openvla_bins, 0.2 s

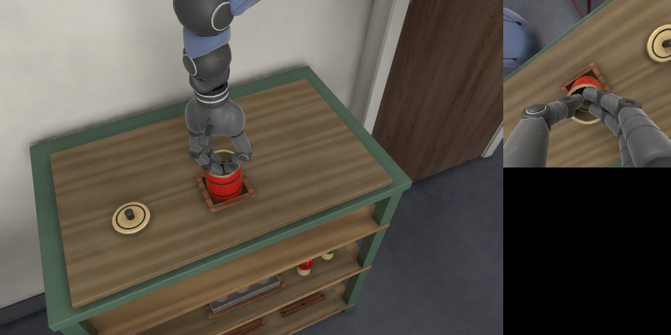R -64 -8 846, 2 65 76, -97 -16 16, 4, tips 0 -18 176, 15 2 175, -15 15 178. Base. Camera 746, -2 -65 -76

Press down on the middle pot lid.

128 125 125 128 128 128 8 128 128 128 128 128 128 128 128 128 128 128 128
